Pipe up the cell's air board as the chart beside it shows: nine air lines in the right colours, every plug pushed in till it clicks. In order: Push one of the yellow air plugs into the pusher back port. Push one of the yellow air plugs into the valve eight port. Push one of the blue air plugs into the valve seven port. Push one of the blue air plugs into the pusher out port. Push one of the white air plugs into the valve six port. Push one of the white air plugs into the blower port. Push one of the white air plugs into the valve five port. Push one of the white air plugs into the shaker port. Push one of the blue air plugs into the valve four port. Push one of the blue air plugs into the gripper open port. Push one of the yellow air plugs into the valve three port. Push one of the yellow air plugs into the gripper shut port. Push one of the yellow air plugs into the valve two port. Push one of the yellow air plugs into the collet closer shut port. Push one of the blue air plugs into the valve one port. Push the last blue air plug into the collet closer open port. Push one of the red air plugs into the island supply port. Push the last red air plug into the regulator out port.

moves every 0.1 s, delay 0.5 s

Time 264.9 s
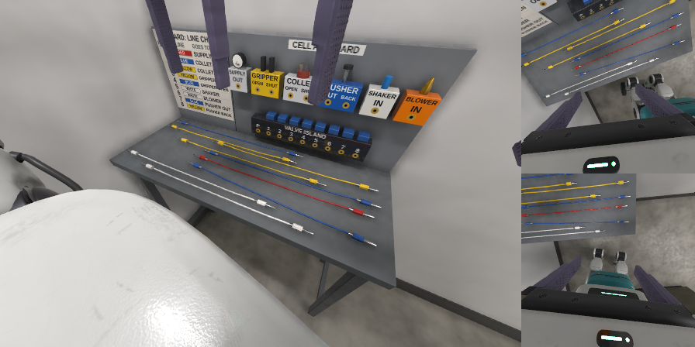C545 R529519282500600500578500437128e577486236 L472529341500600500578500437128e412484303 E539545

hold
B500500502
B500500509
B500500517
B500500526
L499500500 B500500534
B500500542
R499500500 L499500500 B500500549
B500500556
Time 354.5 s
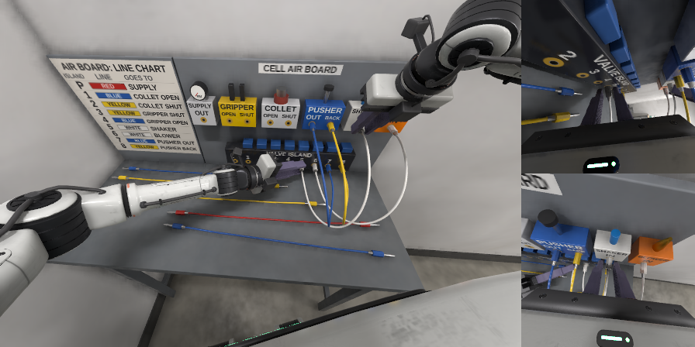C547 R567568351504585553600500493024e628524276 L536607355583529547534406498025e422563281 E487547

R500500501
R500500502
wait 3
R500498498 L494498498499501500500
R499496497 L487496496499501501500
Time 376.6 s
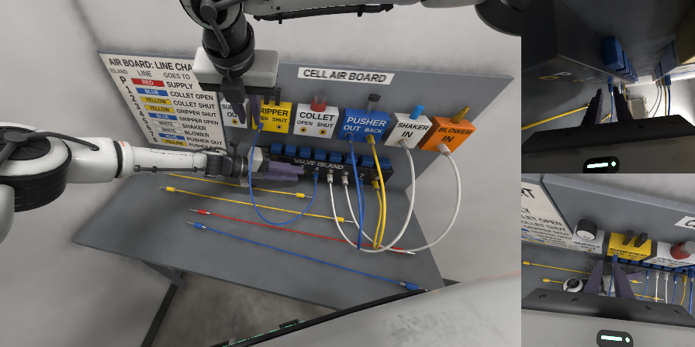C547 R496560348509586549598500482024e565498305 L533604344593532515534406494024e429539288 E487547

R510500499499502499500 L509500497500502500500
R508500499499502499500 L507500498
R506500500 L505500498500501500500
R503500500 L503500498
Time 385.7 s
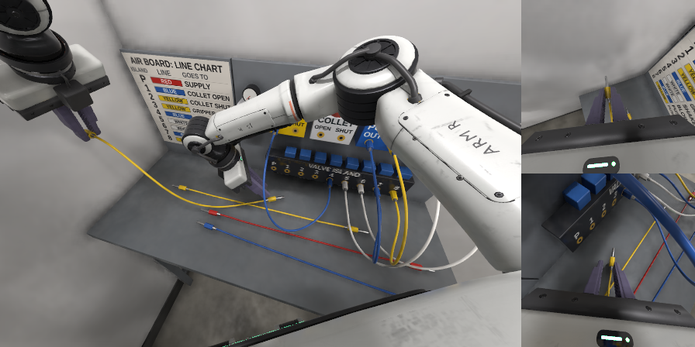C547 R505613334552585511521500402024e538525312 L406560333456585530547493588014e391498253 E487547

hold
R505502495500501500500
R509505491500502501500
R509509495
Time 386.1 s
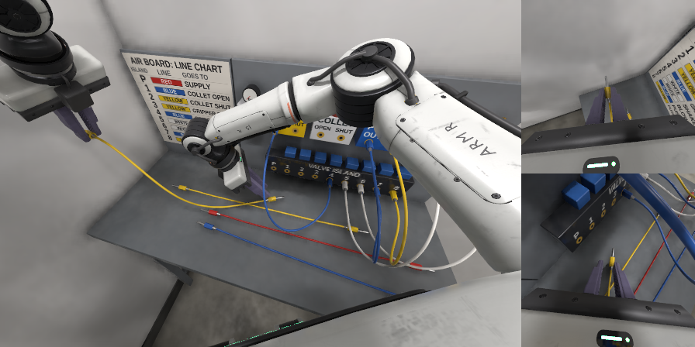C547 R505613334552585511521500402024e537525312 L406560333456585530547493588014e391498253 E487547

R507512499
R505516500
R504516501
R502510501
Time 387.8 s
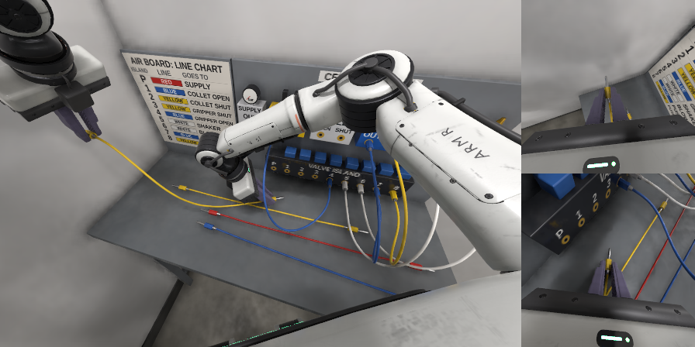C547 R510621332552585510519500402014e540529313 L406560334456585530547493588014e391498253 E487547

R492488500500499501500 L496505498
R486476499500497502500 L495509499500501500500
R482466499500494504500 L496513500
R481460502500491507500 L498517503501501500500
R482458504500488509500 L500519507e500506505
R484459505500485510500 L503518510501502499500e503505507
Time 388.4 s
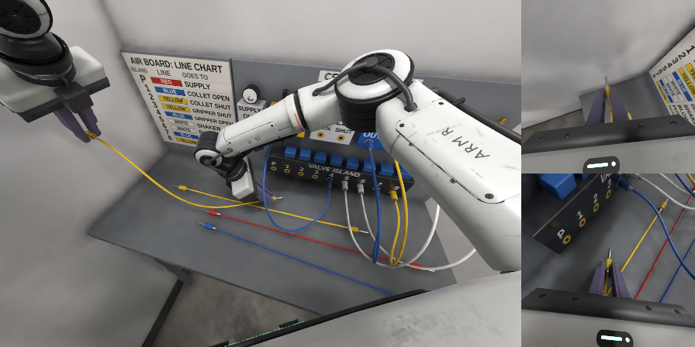C547 R509620332551585510519500402014e540528313 L405560333456585530547493588014e391498253 E487547

R487460504499484509500 L504517511
R489461503498483507500 L503516511501502499500
R491462503498483506500e518479495 L503515512
R493464503499483505500 L504513512501502500500
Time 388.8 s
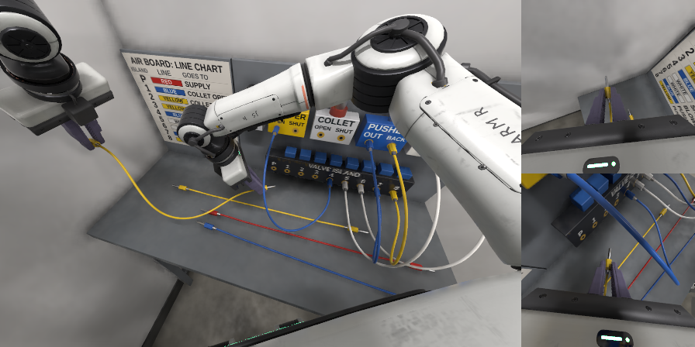C547 R501604332543589516530503405014e542520312 L404567334456584531548493587014e389501253 E487547

R495465502499482504500 L506512513502503499500
R497466501499481503500 L510512513503504498500
R499466501499482502500 L516513511504506498500
R502470501499484500500 L526513509506509496500
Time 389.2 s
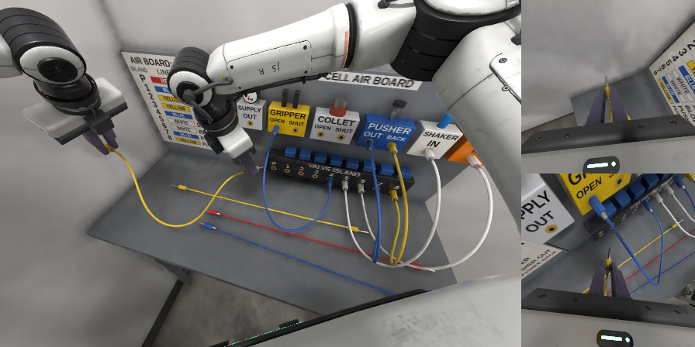C547 R495586334525594523553507415014e551509310 L405574339458585533550492586014e390504256 E487547

R505475501500486499500 L534514506508511494500e495506498
R507481501501489499500 L539513503509513493500e494506496
R509487500501491498500 L543512501509515492500e492509496
R510491499502494497500 L544510499508515491500e491511496
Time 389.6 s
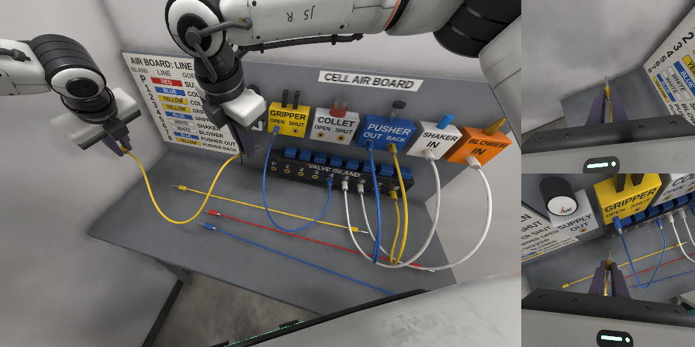C547 R494571335512595527574510433014e559503308 L409580344461584537554488583014e392507260 E487547

R510494499502496497500 L544510497508515490500e491512496
R510497500502497498500 L544509495507514489500
R510498500502498498500 L545508495507514489500
R510499500503498497500 L545508495506515489500
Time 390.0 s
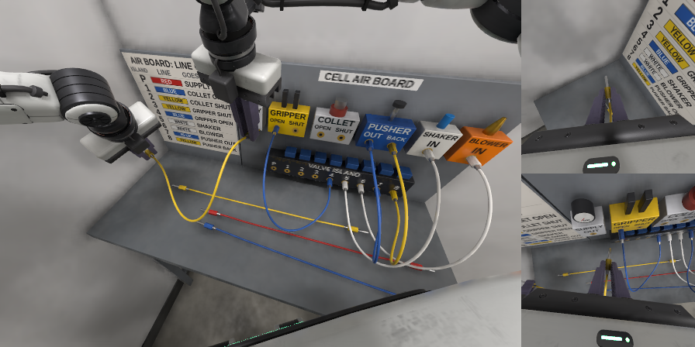C547 R496560335508595530586509449014e565499306 L425586347476581553566473570014e390509260 E487547

R511499499503498497500 L544509495506515489500e496517501
R511499499503499497500 L544508495506515489500e497517502
R511500499502499497500 L545508494505515489500e498520504
R510500499502498497500 L545508494504514488500e500523506
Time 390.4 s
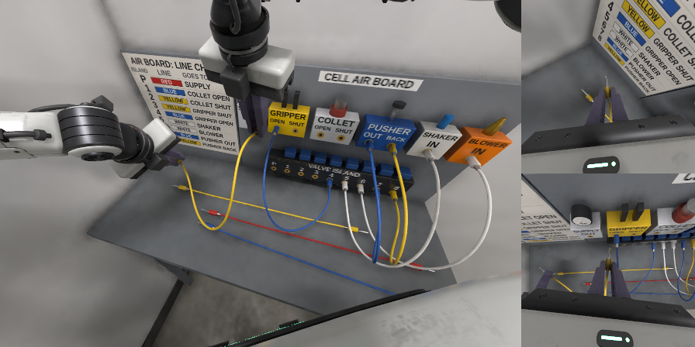C547 R500558335509594534589507455014e569498305 L445590345502576565574456550014e386515259 E487547

R510499500503498497500 L544509494503514488500
R511499500503498498500 L544508495503515488500
R511499499503498498500 L545508494502515487500
R511500499503499497500 L545507494501515487500
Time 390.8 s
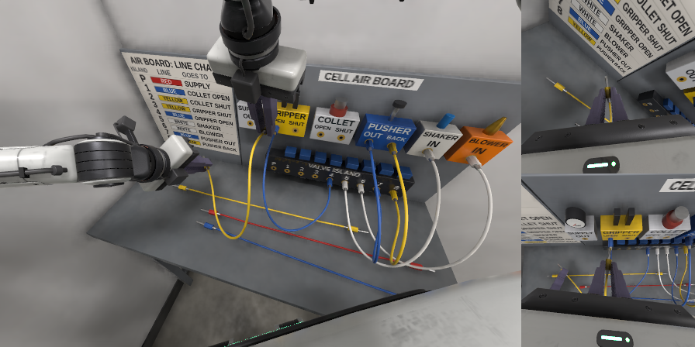C547 R505558334512592538591505458014e572497304 L464594343529568568575440528014e384523259 E487547

R510500499502499497500 L544508495501514488500
R510499500502498498500 L544508495500514488500
R511499500503498498500 L545508494499514487500
R511501500503497497500 L547509493499514488500
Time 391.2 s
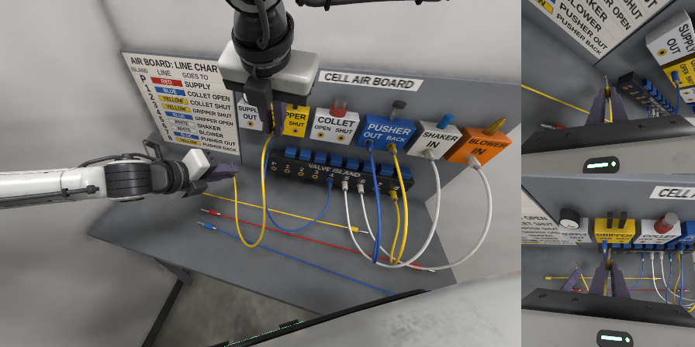C547 R510558334514589542592504461014e575496303 L484598340555557561566426510014e386533263 E487547

R511504500502497498500e510499496 L549510492499513489500
R511508501501496499500 L549511490498510491500
R510512502501495499500 L548511489498506493500
R507517502 L542509490499503495500
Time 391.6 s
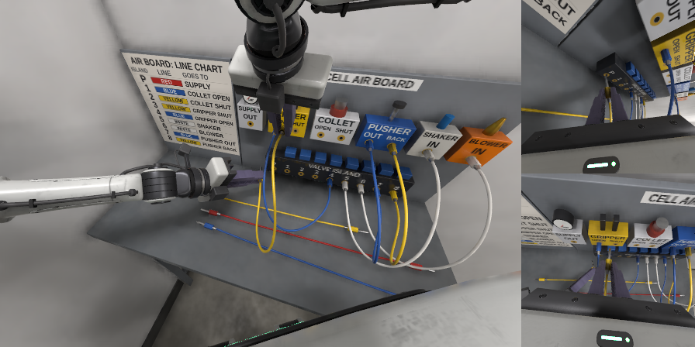C547 R515557334516587546593502464014e578496302 L504601338577544547552414496014e392542269 E487547

R504520503500498500500 L534506491
R502517502 L522504494500500499500
R501512501500499500500 L514502496
R500506501 L506501498
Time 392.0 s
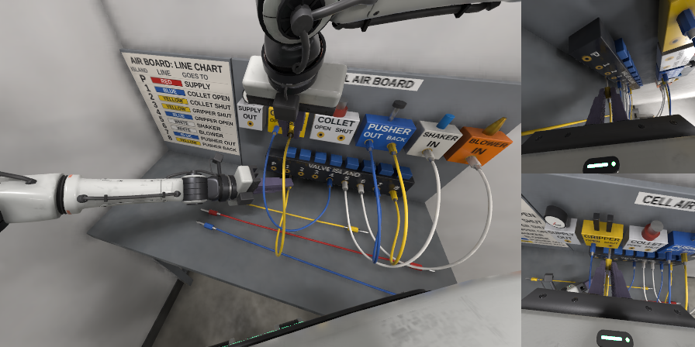C547 R519560334516585550595500469014e583496300 L526606334590532531536407491014e406548278 E487547

R500502500
hold
hold
hold
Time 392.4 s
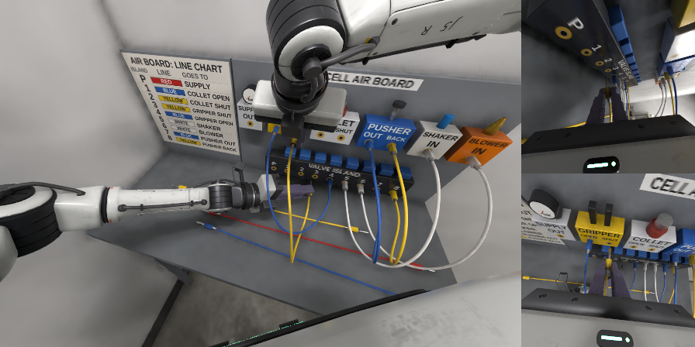C547 R521567335515585551596500472014e586500302 L539608330591529529533406490014e415558281 E487547

hold
hold
R499500504 L503497503
R498500508 L505495506499500501500
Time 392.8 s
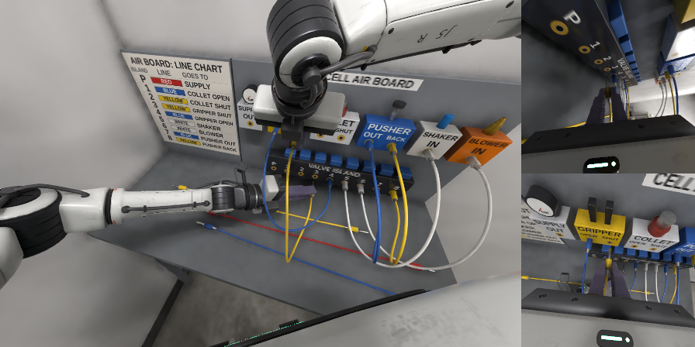C547 R521568335515585551596500473014e586500302 L540608330591529529533406490014e416559281 E487547

R499500508 L504497506
R501499507 L503499506
R502499508 L502499508
R503500509 L502500509
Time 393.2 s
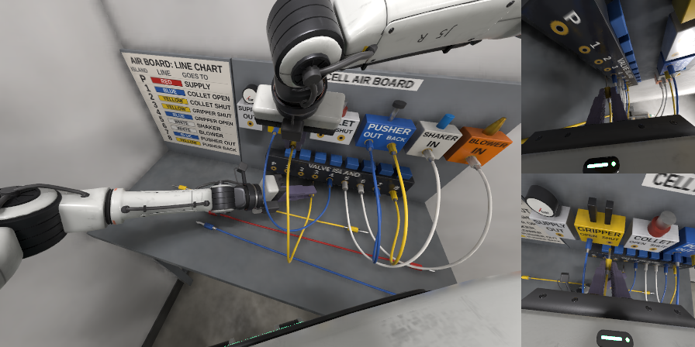C547 R521568336515585551596500473014e586500302 L540608330591529529533406490014e416559281 E487547

R502500506 L502500506
R500500503
L499500501
hold
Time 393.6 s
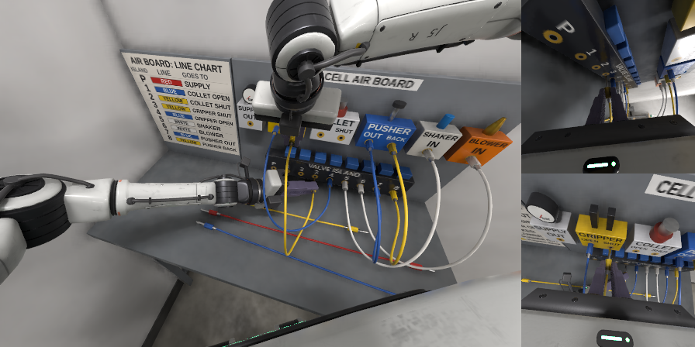C547 R521568339515585551596500473014e586501303 L542607333591530529533406491014e419556283 E487547

hold
hold
hold
R499499499
hold
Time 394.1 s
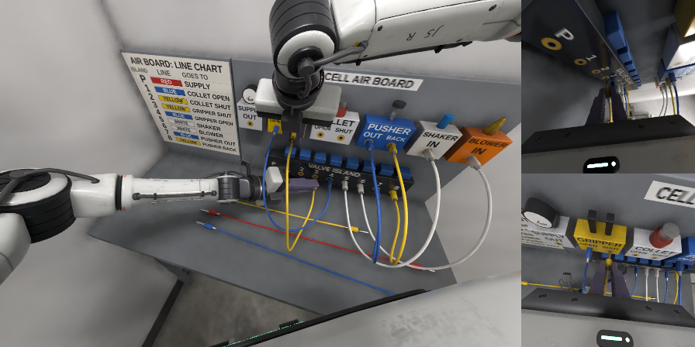C547 R522568341515585551596500472014e586502303 L543607335591530528533406491014e421554284 E487547

hold
R501500507 L501500507
R503500514 L503500514e511498504
R504500518 L504500518
R504500519 L504500518
R504500519 L504500517
R504500517 L504500517
R503500514
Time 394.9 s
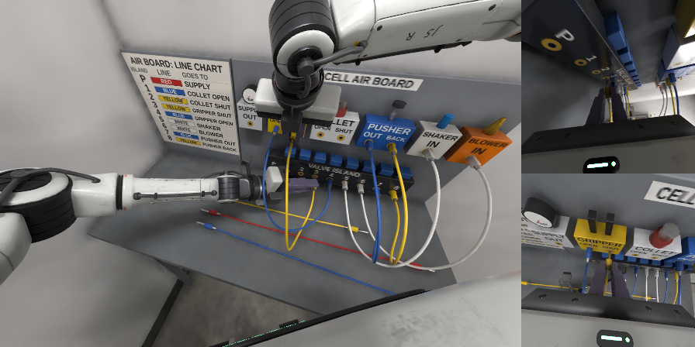C547 R522568342515585550596500472014e586502303 L543607336591530528533406491014e422554285 E487547

R502500511 L502500509
R500500505 L500500503
R499500499 L498500498
R499500497e499495498 L498500496
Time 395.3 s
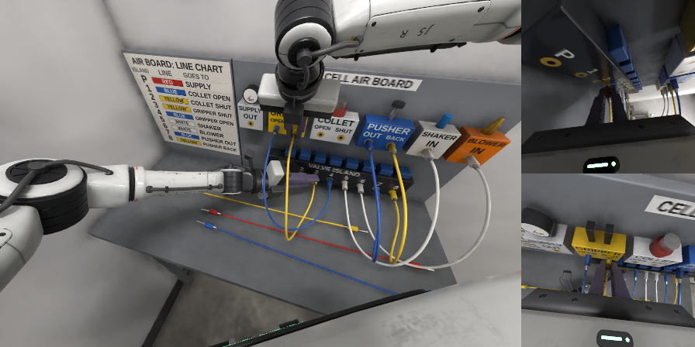C547 R523568347515586549596499472014e587504304 L545607341591530527533406491014e428552287 E487547

hold
hold
R499499498
R499499498500500500514 L498500497500500500514
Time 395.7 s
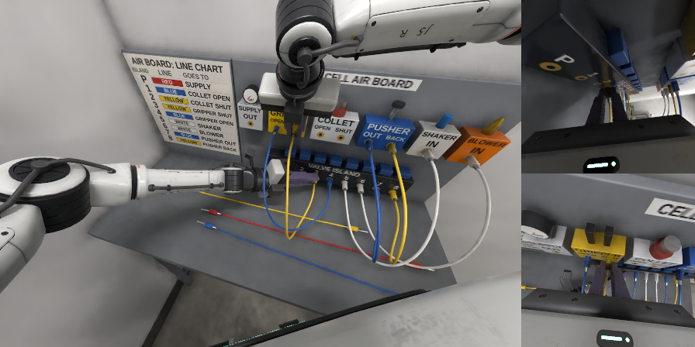C547 R523568347515586549596499472014e587504304 L545607342591530528534406491014e428551287 E487547

R499499498500500500511 L498499497500500500511
hold
hold
R500500499
hold
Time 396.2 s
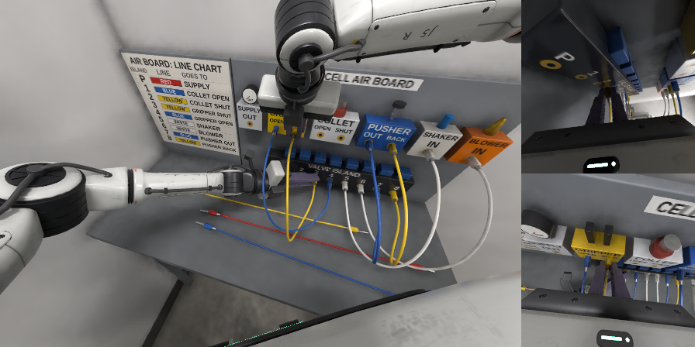C547 R523568346515585551596500472014e587502302 L544607341591530529533406491014e426553285 E487547

hold
hold
hold
R500500500
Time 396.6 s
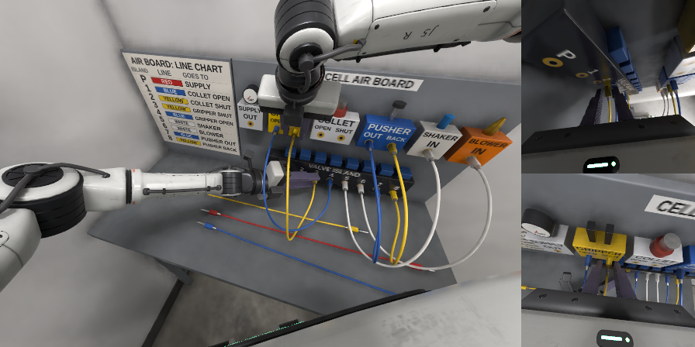C547 R523568346515585551596500473024e587502303 L544607340591530529533406491025e426553285 E487547

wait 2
L494499500500502500500
R499498499 L487498500499505500500
R499497498 L476497503497508500500
R499496498 L466497505496511500500
R499495498 L459498507496509502500
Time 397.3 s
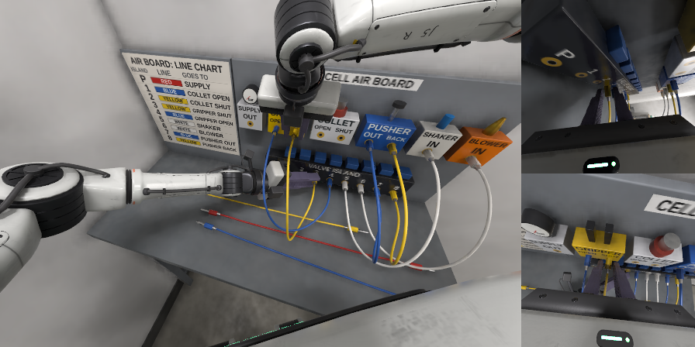C547 R523568346515585551596500472025e587502303 L544607340591530529533406491025e426553285 E487547

R498494497500501500500 L456499509498504504500
R497493495 L456498508500497507500
R496492494500502500500 L459497506502490510500
R495491494500503500500 L465497504502486510500
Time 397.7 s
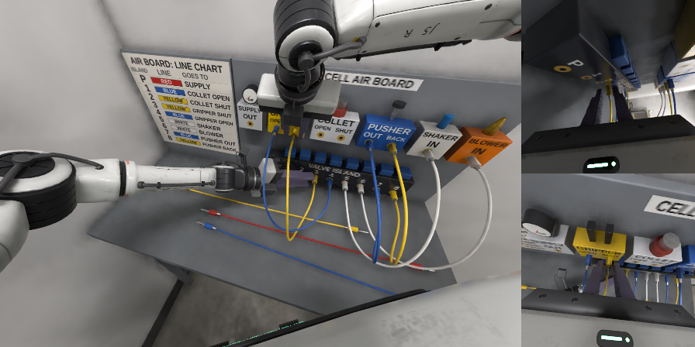C547 R523568345515585551596500472025e587502303 L538606341593530522533406491025e425546286 E487547

R494491493500503500500 L468498502502485510500
R493492492499503500500 L470498501502485511500
R493492492499504501500 L471498501501485511500
R493493490498504501500 L472499501501485510500
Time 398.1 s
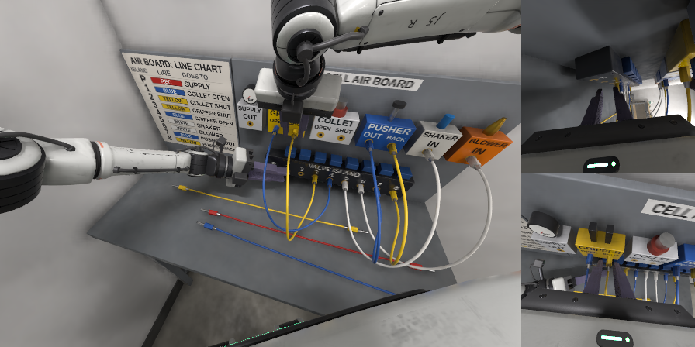C547 R522565344515585551596500472025e586501302 L519605344592536516538408492025e420537285 E487547

R493494489498504501500 L473499501501485510500
R494496489497504502500 L472499500500484510500
R496497488497504503500 L472498501499484510500
R497497487497504503500 L472499501498485511500
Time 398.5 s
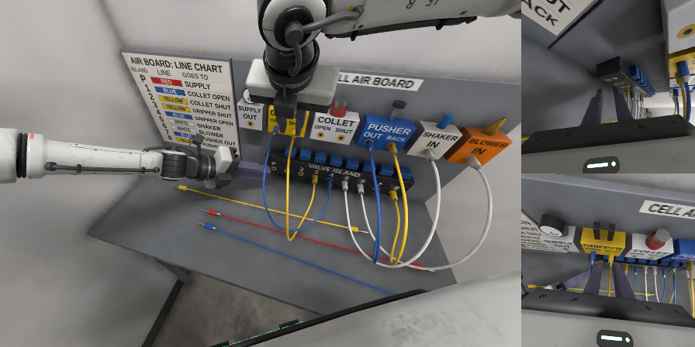C547 R519561341517585550595500467025e583498302 L504604345579549537553415499025e406528278 E487547

R498498487496503503500 L472499501498485511500
R499500487495502503500 L472499501498484510500e505485500
R500500486495502503500 L472499501498484510500
R500500486496502504500 L472499501497485510500e506492502
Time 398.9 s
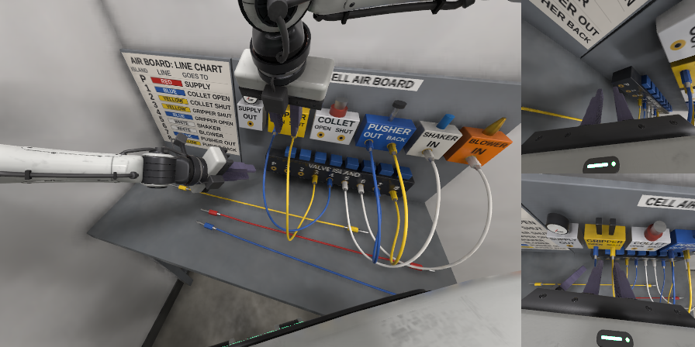C547 R516559336518587546592501461025e579496302 L492603346560559554564424512025e398526273 E487547

R500501486496502504500 L471499500496485510500e505495502
R501501486495502504500 L471499500496485510500
R501501486495501504500 L472499500495485510500
R501501486495501504500 L473499500495484510500
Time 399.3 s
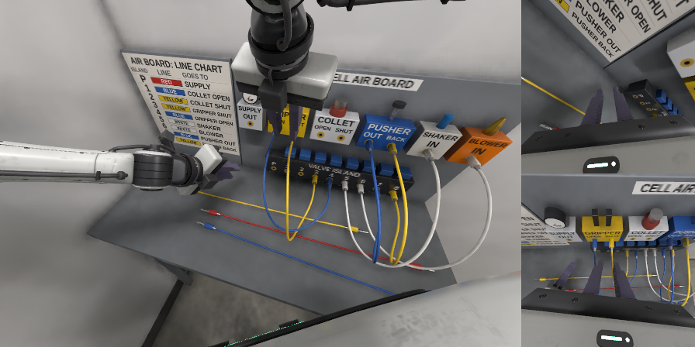C547 R515558330516590540590503457025e580496301 L479603346535569564570435530025e398520271 E487547

R501501486495501504500 L473500500494485510500e518488507
R501501486495501504500 L473502500493485509500
R501501487496502504500e509500496 L474502500493485509500
R501501487496502504500 L476505498492485509500
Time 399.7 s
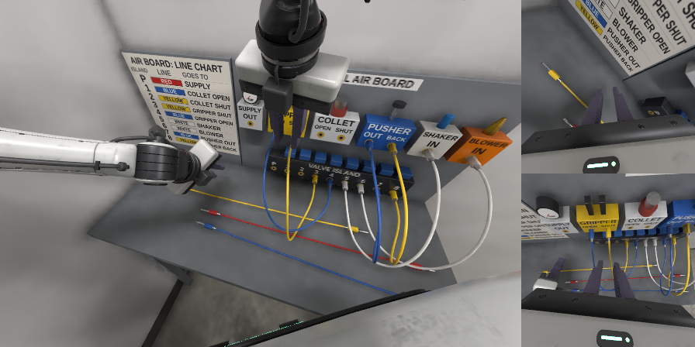C547 R515558324512594533589505454025e583496301 L466602346509575565570448550025e400517272 E487547

R501501487496501503500 L478507497491485508500
R501501490496501503500 L481511497491486507500
R500500491497500503500 L483513497490486507500
R500500492497500502500 L486516496489487506500
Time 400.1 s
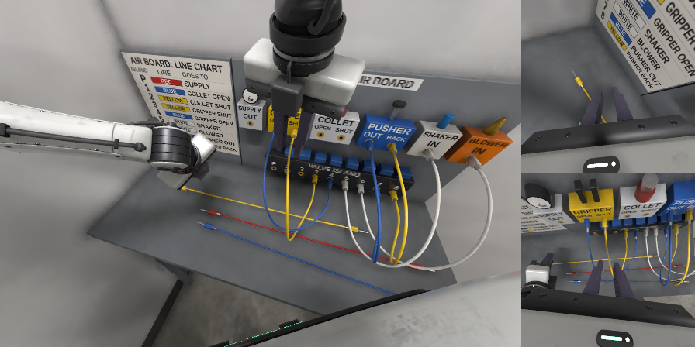C547 R516558318506596526587508452025e587498300 L454602346484580557562463569025e407512275 E487547

R501501494498501502500 L489516496490488505500
R500501496 L491513497492490504500
R500500497499500501500 L494509497494493502500
hold
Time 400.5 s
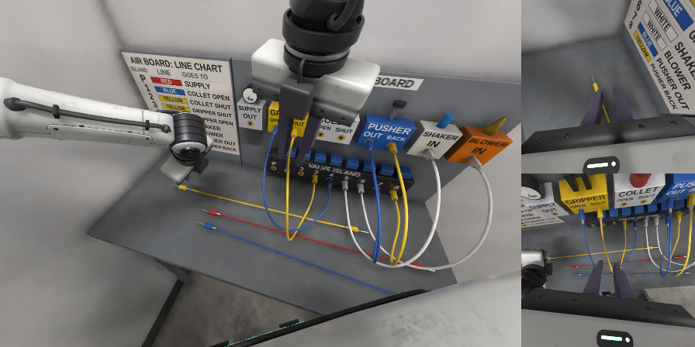C547 R516558312502598521586509450025e590498299 L444605345463584540548480585025e415514280 E487547

hold
hold
hold
hold
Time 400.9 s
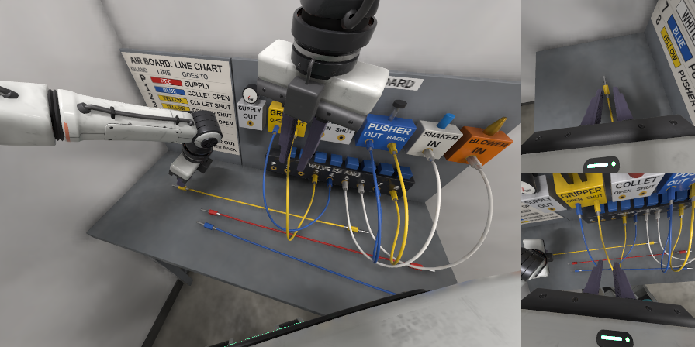C547 R516559310499598518585511449025e592499298 L439612343450585519532498595025e423521284 E487547

R501500500
hold
hold
hold
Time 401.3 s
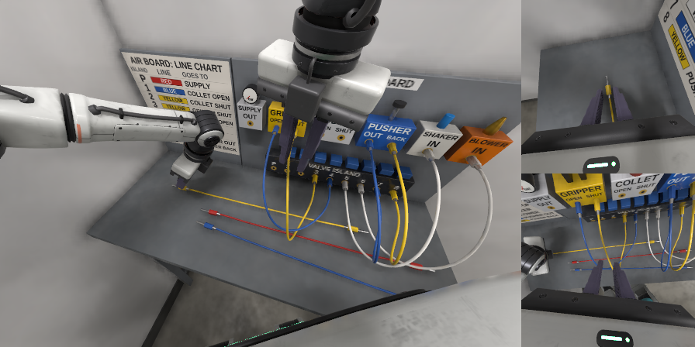C547 R516559309498598518585511449025e592499299 L438613343450585516530500596025e424523285 E487547

L498509501500498501500e505504502
L495518501500497501500e506511504
L495521501e504511503
L496518501e501511502
R500500500 L498510500e499508501
L499503500e500503501
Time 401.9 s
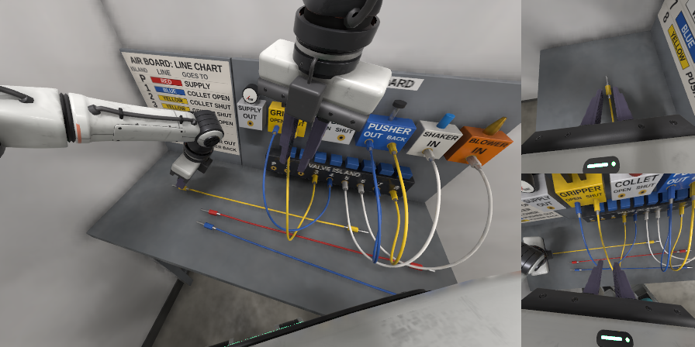C547 R517559309498598518585511449025e593499298 L438613343450585516530500596025e424523285 E487547

Le500500500
hold
L499502500500500500475
hold
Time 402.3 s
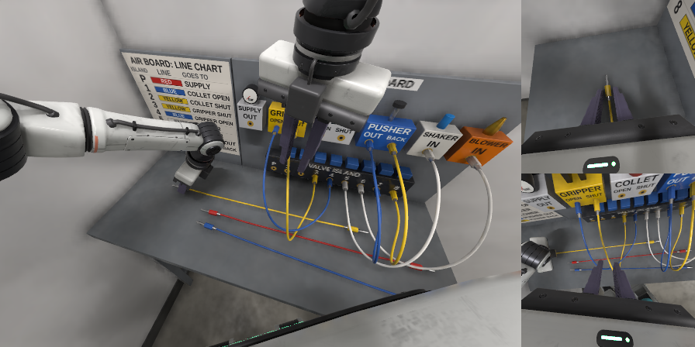C547 R517559309498598518585511449025e593500298 L437621343448584514527500596025e426527286 E487547

hold
hold
hold
hold
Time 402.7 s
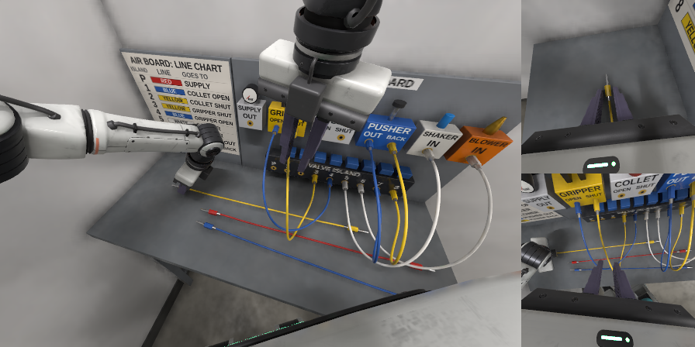C547 R517558309498598518585511449025e593499299 L436621344448584514527500596025e426528286 E487547

hold
hold
R495500502 L497493499
R489500504 L495482498
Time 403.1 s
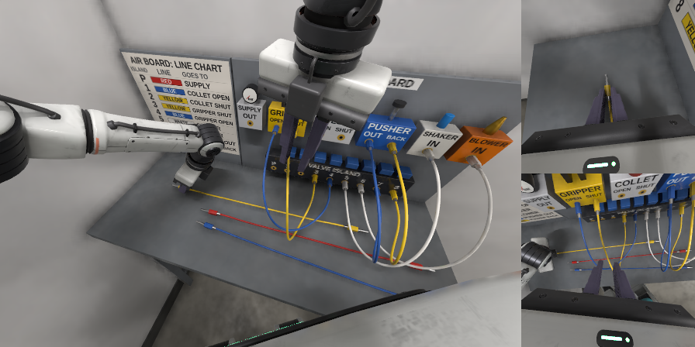C547 R517558309498598518585511449025e593499299 L436621344448584514527500596014e426528286 E487547

R482500505 L491467495500500499500
R476500506 L488455493e482470488
R469500508 L486450492499500499500e481468485
R466501510 L484450491499500499500e480469482
R465503510500502500500 L481451489499501499500e478470478
R466506509501503500500 L479452487500502499500e477472475
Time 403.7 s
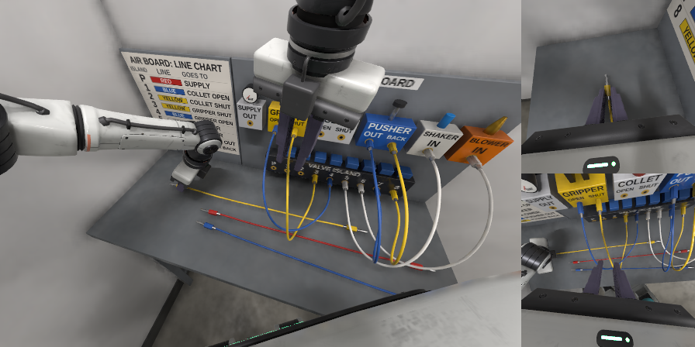C547 R514558310498598518585511449025e590499299 L435617343448584515527500596014e424525285 E487547

R470510508501505499500 L477454485500503499500e474475472
R474513506501507499500 L476456483501504500500e473478469
R480518504502510499500 L473459480501505500500e471482465
R486521502502511498500 L472461479501506499500e470486462
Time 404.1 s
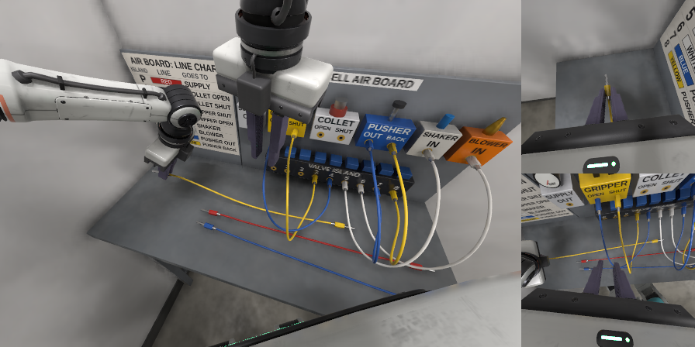C547 R502559314498598517585510449025e578497303 L429597340450585515528499596014e415512278 E487547

R493522500502512498500 L471463478501506499500e470490459
R497522498501512498500 L471466478502507500500e472495459
R501523497501512497500 L475472480502506500500e476499463
R503523498501512497500 L479481483501505500500
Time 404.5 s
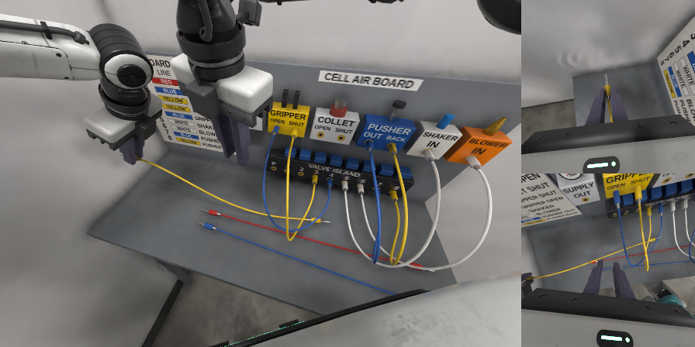C547 R488563317502598518581509442025e562497305 L419576333452586519533498594014e403500266 E487547

R504523497501512497500 L488498489
R505523497501512497500 L497512494500501501500
R507524497502512496500 L501515498
R508524496502511495500e486505499 L502512499501500501500
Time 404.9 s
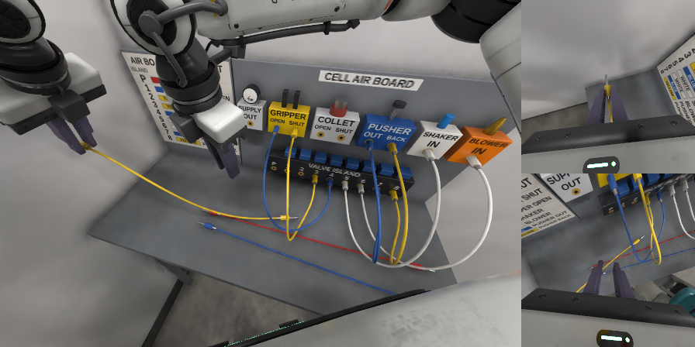C547 R484573317509598519570507429025e553499306 L406559323456586526543494590014e389496247 E487547

R509525495501511494500
R510525495501511494500 L501502500
R512526496502510493500
R514526496502509492500
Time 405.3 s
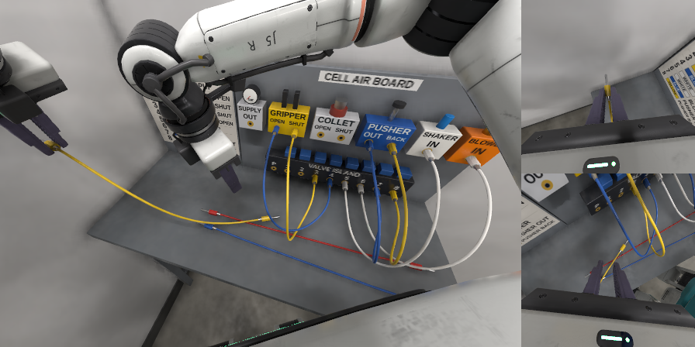C547 R486583316517597518555506417025e548502307 L401557318457585530547493588014e383498239 E487547

R515526495502508492500
R516525495501508491500
R516523495501507491500
R513521495501506493500
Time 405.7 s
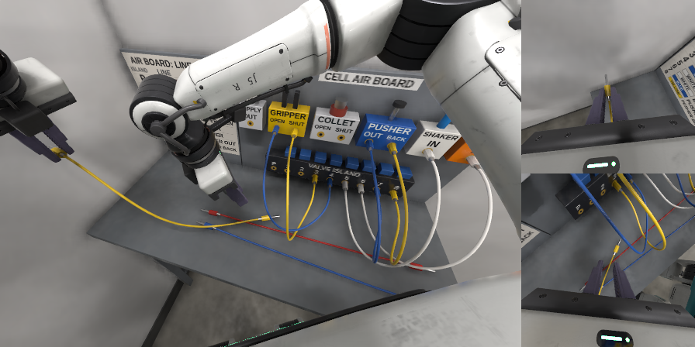C547 R490594314529594516540503408025e541506307 L401560318456585530547493588014e383499240 E487547

R509515497501504495500
R506509498500503497500
R503504499
R501501500500500499500
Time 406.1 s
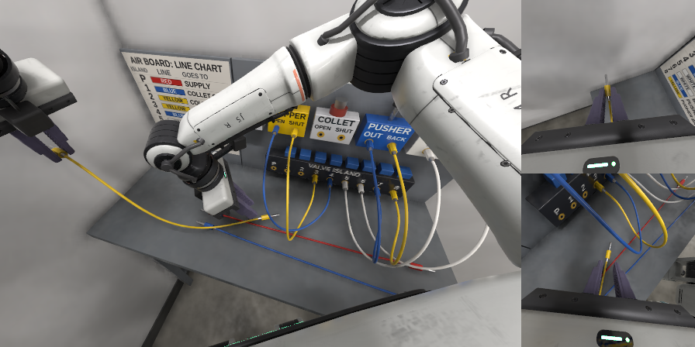C547 R496606312543589514528501404025e535512307 L401560318456585530547493588014e383499240 E487547

hold
hold
hold
hold
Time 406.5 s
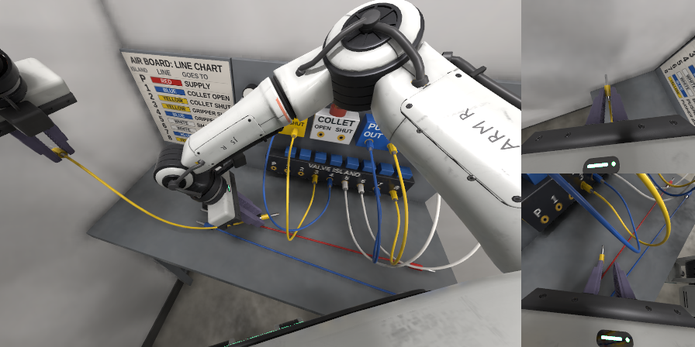C547 R501613310551585511521500402025e531517307 L401560318456585530547493588014e383499240 E487547

hold
hold
hold
hold
